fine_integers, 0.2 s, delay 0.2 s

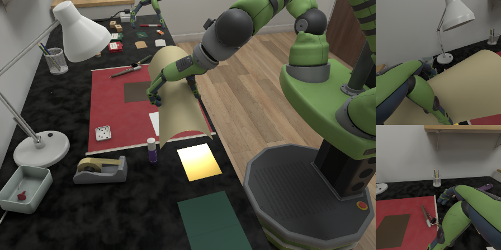R 679 -525 192, 19 46 -87, 93 -37 0, 118, tips 15 -28 141, 23 110 144, 6 110 144. L 674 112 230, 1 -31 -95, -100 -2 0, 94, tips 15 15 145, 23 -92 144, 6 -95 144. Camera 788 730 661, -17 -74 -65, -97 23 0
67892,-52521,19218,-23062,-15579,-6181,11810,1495,-2760,14074,2318,10977,14409,618,11040,14423,67358,11199,22978,20725,-20318,3291,9370,1463,1509,14510,2317,-9213,14392,600,-9511,14398

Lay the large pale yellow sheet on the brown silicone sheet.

67914,-52504,19194,-23064,-15580,-6180,11810,1502,-2769,14111,2312,10974,14400,610,10998,14417,67467,-934,22861,20565,-20392,4397,9200,1503,1352,14526,2284,-9091,14432,604,-9571,14398
